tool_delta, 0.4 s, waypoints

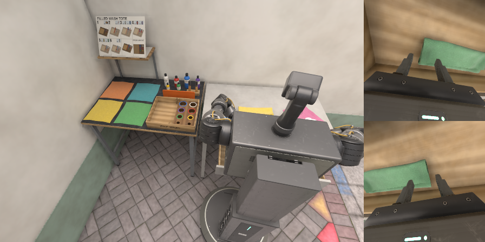R 605 1134 586, -11 99 2, 98 11 -17, 56. L 357 1134 628, 11 99 -2, 98 -11 -17, 56. Base. Camera 1855, -4 74 67, 100 6 0

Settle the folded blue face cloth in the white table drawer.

R503494473502500500500 L503500473499500500500 B500500500
